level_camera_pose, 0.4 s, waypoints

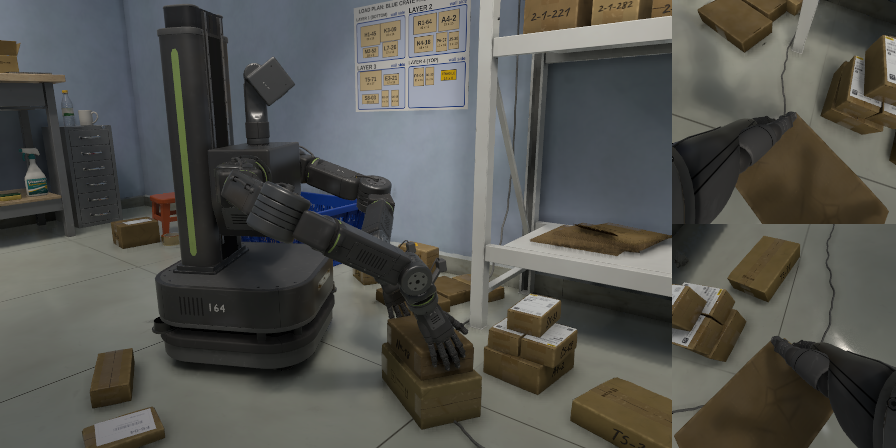R 211 493 1026, 5 66 75, 53 62 -58, 26, tips 57 73 73, 26 107 93, 5 117 97, -18 110 93, -38 91 82. L 183 492 1113, 48 64 -60, -9 -64 -76, 25, tips 58 -74 73, 27 -106 94, 5 -116 98, -17 -110 93, -38 -91 82. Base. Camera 673, -1 22 97, 100 3 0
R553623506505566575553562442026t500500500i500500500m500500500r500500500l500500500 L546623528548564440491436424025t500500500i500500500m500500500r500500500l500500500 B500500500

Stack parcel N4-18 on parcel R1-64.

R553623506505565576553563443027i501500500m500503498r500504497l499503497 L545622530548563439491435425028i501496497m500497497r500497498l499499500
